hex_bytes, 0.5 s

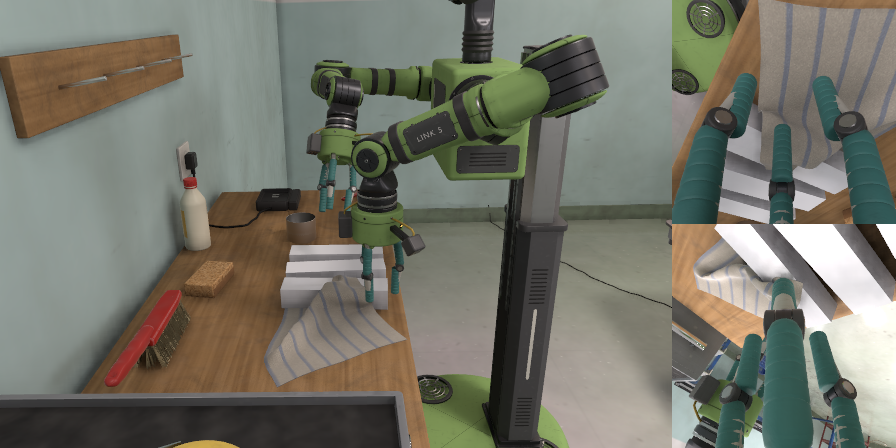R -16 355 1009, -12 88 -46, 21 48 85, 45. L 58 435 816, 0 100 0, -51 0 -86, 45. Camera 519, -1 36 93, 100 3 0

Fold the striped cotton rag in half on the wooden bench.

65268EC018CA8238568FE8CC893A078027FBAFC8DC
